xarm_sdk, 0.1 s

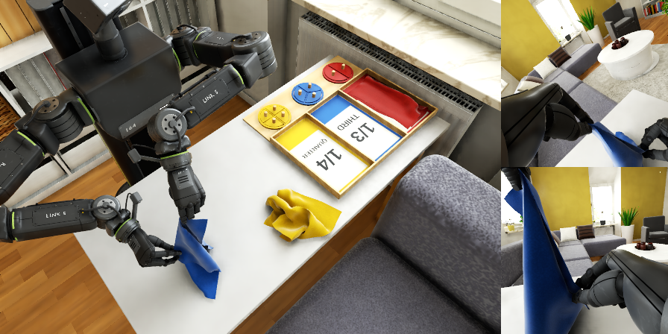R 496 -196 90, 55 59 -59, 83 -49 27, 0, tips 13 32 106, 22 40 105, 5 41 107, -8 36 47, -18 35 43. L 513 -145 237, 12 -22 -97, -95 27 -18, 0, tips 9 -37 104, 15 -42 105, 5 -38 53, -9 -36 47, -18 -35 43. Base. Camera 896 -265 926, -45 37 -81, 69 73 -5
right.set_servo_cartesian([496.1, -195.7, 90.1, 155.4, -49.2, 78.4])
right.set_gripper_position(0)
right.move_thumb(13.2, 31.5, 106.0)
right.move_index(21.9, 40.3, 105.0)
right.move_middle(4.6, 40.6, 106.8)
right.move_ring(-8.4, 35.7, 47.0)
right.move_little(-18.2, 34.8, 43.0)
left.set_servo_cartesian([513.1, -144.9, 237.4, -169.6, -9.8, -107.7])
left.set_gripper_position(0)
left.move_thumb(8.6, -37.0, 103.9)
left.move_index(14.7, -42.1, 105.3)
left.move_middle(5.5, -38.1, 52.7)
left.move_ring(-8.9, -35.6, 47.1)
left.move_little(-18.3, -34.8, 42.9)
base.move(0.0, 0.0, 0.0)

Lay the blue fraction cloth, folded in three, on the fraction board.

right.set_servo_cartesian([496.9, -196.6, 93.6, 155.0, -48.0, 79.5])
right.set_gripper_position(6)
right.move_thumb(14.8, 52.8, 98.2)
right.move_index(17.6, 32.1, 101.6)
right.move_middle(4.1, 30.9, 101.3)
right.move_ring(-8.8, 35.2, 47.5)
right.move_little(-17.8, 34.8, 43.0)
left.set_servo_cartesian([513.2, -142.9, 238.1, -169.6, -9.8, -107.7])
left.move_thumb(14.4, -55.1, 96.4)
left.move_index(17.7, -22.7, 95.9)
left.move_middle(5.5, -37.3, 53.4)
left.move_ring(-9.1, -35.8, 46.9)
left.move_little(-17.7, -34.0, 43.5)
base.move(-0.1, 0.0, 0.0)
